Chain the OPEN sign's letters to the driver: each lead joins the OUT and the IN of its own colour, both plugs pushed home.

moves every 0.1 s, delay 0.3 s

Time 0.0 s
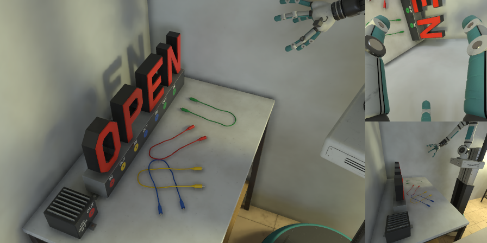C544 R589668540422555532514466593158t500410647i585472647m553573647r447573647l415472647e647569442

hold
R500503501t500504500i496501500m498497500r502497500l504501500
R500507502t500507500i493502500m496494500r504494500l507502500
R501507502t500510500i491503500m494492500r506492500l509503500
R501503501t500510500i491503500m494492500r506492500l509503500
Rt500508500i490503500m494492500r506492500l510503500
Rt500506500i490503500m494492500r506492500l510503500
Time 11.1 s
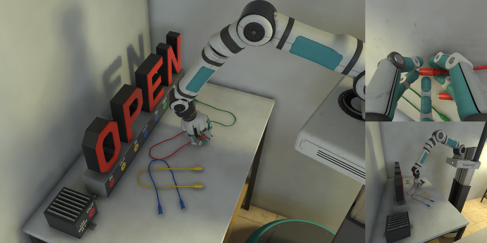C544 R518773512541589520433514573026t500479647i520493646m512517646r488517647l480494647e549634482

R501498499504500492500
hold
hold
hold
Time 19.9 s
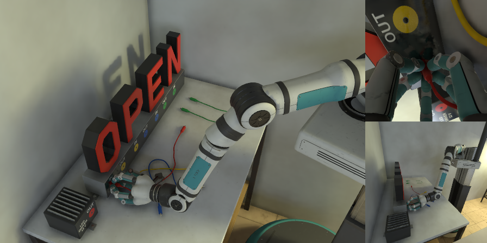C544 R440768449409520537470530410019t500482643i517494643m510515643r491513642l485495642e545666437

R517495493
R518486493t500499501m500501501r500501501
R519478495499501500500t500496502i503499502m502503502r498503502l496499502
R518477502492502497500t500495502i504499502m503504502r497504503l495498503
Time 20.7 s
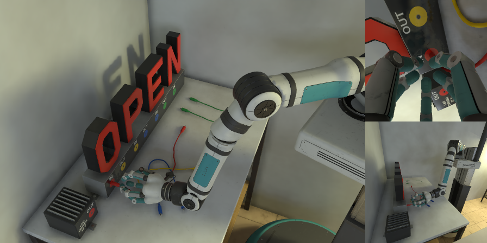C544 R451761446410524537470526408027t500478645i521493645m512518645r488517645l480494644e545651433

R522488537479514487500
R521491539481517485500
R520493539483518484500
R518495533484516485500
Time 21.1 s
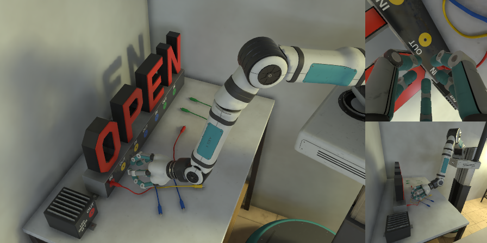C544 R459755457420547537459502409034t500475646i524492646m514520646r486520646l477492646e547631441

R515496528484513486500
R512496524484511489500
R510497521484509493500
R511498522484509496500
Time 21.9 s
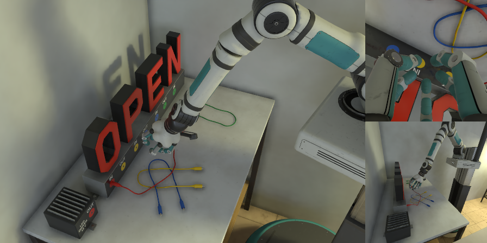C544 R473753483458587525425482437034t500475647i524492647m515520646r486520647l476493647e554612463

R522501541498519496500t500502499i497501499m498498499r502497499l503501499
R517501533500516493500t500508497i489503495m494491495r507491495l511503495
R513502525500513491500t500499501i501500501m501501501r500501501l499500501
R511501521497512490500t500497502m502503502r498503502
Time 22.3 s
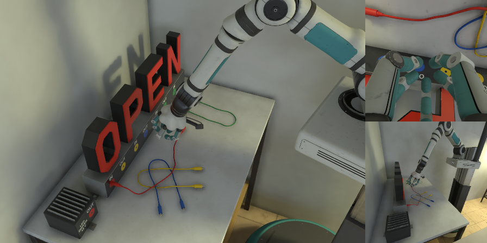C544 R481753501464591522411475461027t500478646i520494645m512517645r488517645l480494645e557610474

R511501520494512490500
R511502521491512491500l497499501
R512502523489512492500
R513503524489512493500
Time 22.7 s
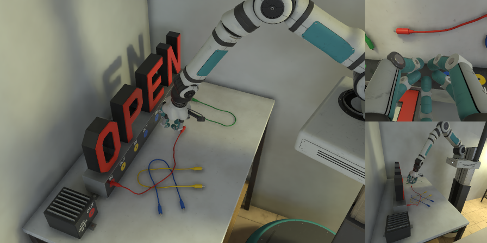C544 R488754513482595526403486482024t500479646i518494645m512516645r489516645l481494645e557612479

R512504524490512494500
R510504519493510495500
R506502509
hold
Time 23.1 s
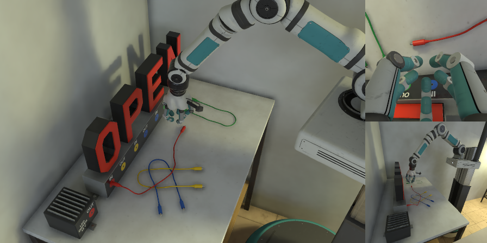C544 R493756523498599513400498502029t500478647i521493647m513518646r487518647l479493647e557617488

R502499499500500500500
hold
R501499501
R503505499
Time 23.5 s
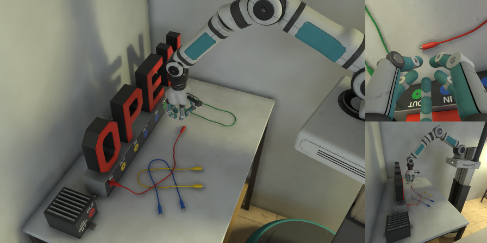C544 R495757528503600507401503510029t500478647i521493647m513518646r487518647l479493647e557621492

R507518495
R509527493
R507528495
R505524497500500501500
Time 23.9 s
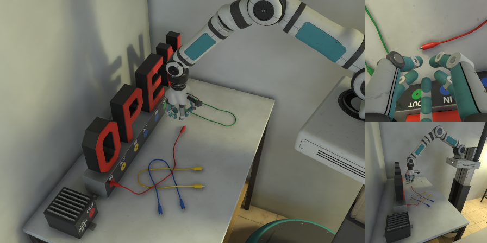C544 R496758528503600507401503510029t500478647i521493647m513518646r487518647l479493647e557622492

R503518499
R503511500
R502507501
R501504502
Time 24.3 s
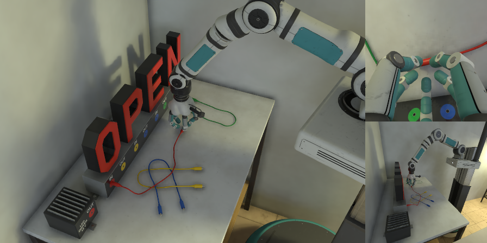C544 R498770525503600507401503510029t500478647i521493647m513518646r487518647l479493647e555628493

R502503501
R502503501t500501500i499500500r500499500l501500500
Rt500503499i497501499m499498499r502497499l503501499
hold
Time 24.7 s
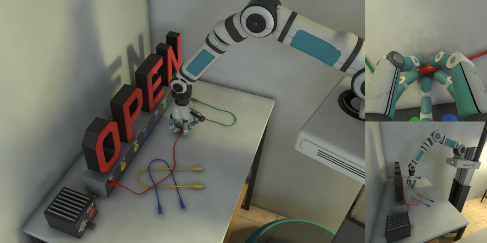C544 R498774526503600507401502510029t500478647i521493647m513518646r487518647l479493646e554632494

Rt500501500i499500500m499499500r500500501l501500500
R502498499503500499500r499501501l500500501
R501497498509500496500t500499500i501500501m500500501
R500496498515500493500t500499500
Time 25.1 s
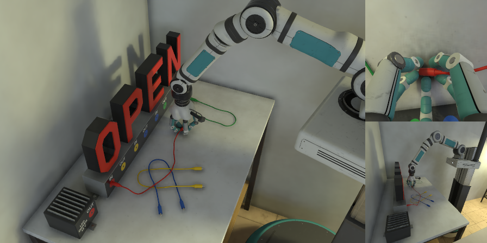C544 R499775526503600507401502510025t500480646i520494646m513517646r488516646l480494646e554632494

R500496497518500492500
R500496497520500491500
R500496497524500490500
R499496496526500489500
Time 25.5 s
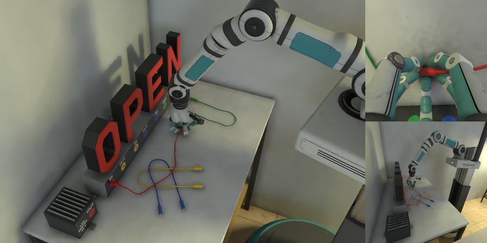C544 R499775526509598519401507511026t500479646i520493647m512518647r488517647l480494647e552633489

R498496496527500488500
R499497497523500490500
R501498498512500495500
hold
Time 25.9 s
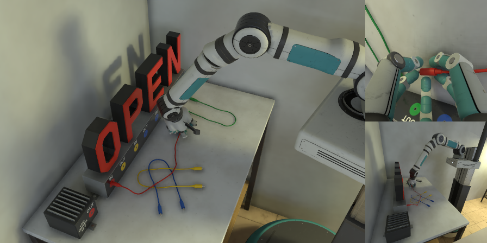C544 R498773525523583551403517515027t500479646i520493647m513518647r488517647l480494647e546640478

hold
hold
hold
hold
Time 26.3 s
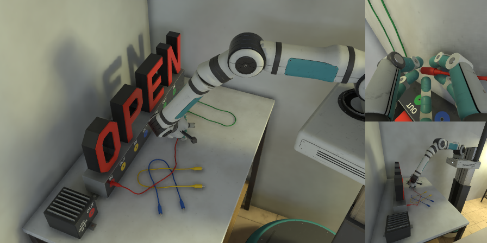C544 R498772525530568567405523519027t500479646i520493647m513518647r488517647l480494647e543650472

hold
R501500500
hold
hold
hold
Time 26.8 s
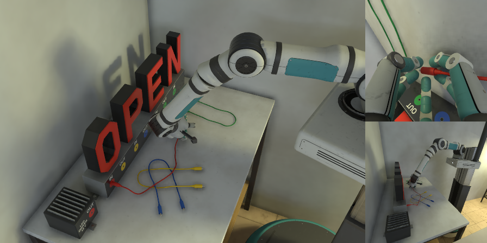C544 R498772524530568567405523519027t500479646i520493647m513518647r488517647l480494647e543650472

R502498500t500503500i496501500m498497500r502497500l503501500
Rt500505500i494502500m497495500r504495500l505502500
Rl505502500
Rt500505500i499501499m500500499r504495499l506502499
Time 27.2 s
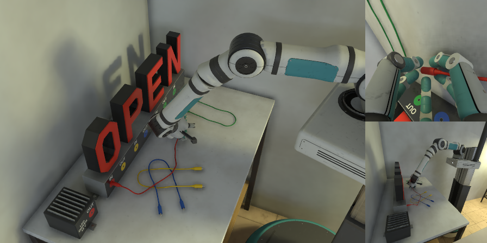C544 R498772524530568567405523519027t500479646i520494647m512518647r488517647l480494647e543650472

Rt500505500i501501499m501500499r504495499l506502500
Rt500505500r504495500l505502500
Rt500505500r503495500l505502500
Rt500505500r504494500l506502499
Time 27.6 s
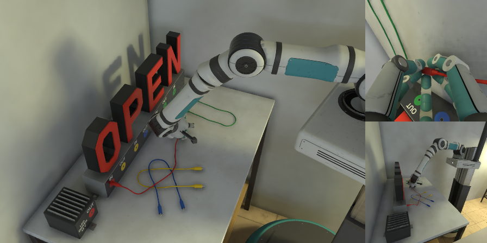C544 R498772524530568567405523519016t500485647i517493647m510516647r492511647l486496647e543650472

Rt500506500r500498499l508502502
Rt500504497i494502497m497495497r504493495l510503498
Rt500511492i483506490m490486491r511483487l518505486
Rt500518486i474509483m485478484r516476479l528508474
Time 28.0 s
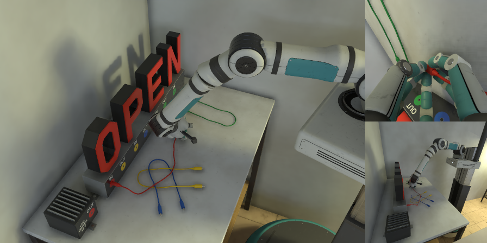C544 R498772524530568567405523519012t500489648i519494647m511516647r495509649l489497649e543650472

Rt500520485i473511480m485477482r517474476l529509472
R501498500t500519487i475512482m487479483r516474476l528508475
hold
Ri477514483r514473476
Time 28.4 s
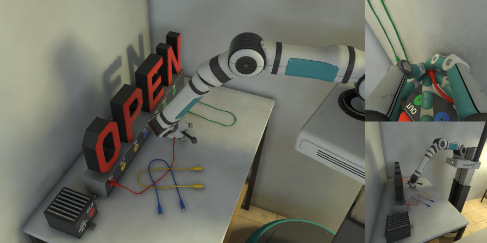C544 R498772524530568567405523519005t500492645i514492645m507513645r498508647l493499647e543650472

R502494499500499500500r514472476l527507477
R502485498499498500500i478515483r515474477
R502476496498498501500
R502471492498498501500
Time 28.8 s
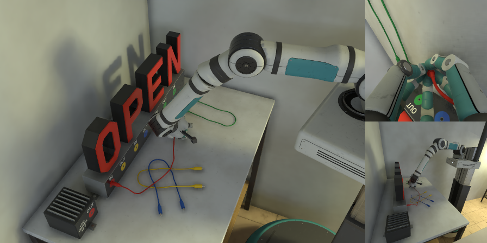C544 R498772524530568567405523519005t500492645i513492645m508513645r498508646l493499646e543650472

R502468487499496501500t500519487i478516483m488479484
R502465481498495501500
R503469481498496501500
R502484490i479517483m488478484r515473476
